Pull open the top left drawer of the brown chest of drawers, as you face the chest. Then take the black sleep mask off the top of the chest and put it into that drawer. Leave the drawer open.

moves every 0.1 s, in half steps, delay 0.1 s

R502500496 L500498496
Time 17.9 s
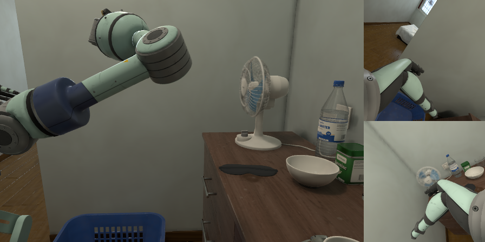C513 R465492489501533594600506497096t515488623i521606624m504606625r487607622e488493379 L325531515589535530540475412096t515512623i521394624m504394625r487393622e264576440

R509510491498500500500t500503501i500497501m500496500r500496500
R521528486496502498500t500507501i500493501m500493500r500493500
R534550479491504495500t500510501i500490501m500490500r500490500
R548570472487504493500t500511500i500489500m500489500r500490500 L502498498
R549578469485504493500t500511500i500490500m500489500r500489500e518566502
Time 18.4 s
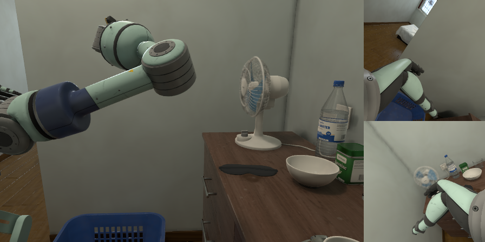C513 R470499487504537593600503495086t515496624i521597626m504598625r488598622e491499378 L325531514589535530540475412096t515512623i521394624m504394625r487393622e264576440

R542572476486504495500t500511500i500490500m500489500r500489500e510538495
R536562479487504493500t500511500i500490500m500489500r500489500e498494482
R538568477485504491500t500511500i500489500m500489500r500489500e494476476
R544584474481504492500t500511500i500489500m500489500r500489500
R550596477477506490500t500510500i500489500m500489500r500489500
